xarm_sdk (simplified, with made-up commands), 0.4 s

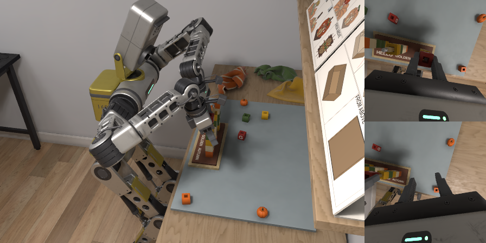R 409 -276 275, 34 16 -93, 42 -91 -1, 47. L 372 -96 225, 35 0 -94, 0 -100 0, 29. Base. Camera 549 -1208 1027, -20 78 -59, 97 22 -4
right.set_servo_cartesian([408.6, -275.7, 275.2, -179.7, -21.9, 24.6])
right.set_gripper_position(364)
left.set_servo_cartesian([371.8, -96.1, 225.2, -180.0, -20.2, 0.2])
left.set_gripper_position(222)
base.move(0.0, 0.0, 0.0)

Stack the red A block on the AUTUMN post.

right.set_servo_cartesian([408.9, -275.4, 275.2, -179.7, -21.9, 24.6])
left.set_servo_cartesian([371.9, -96.3, 204.9, -180.0, -20.2, 0.2])
left.set_gripper_position(145)
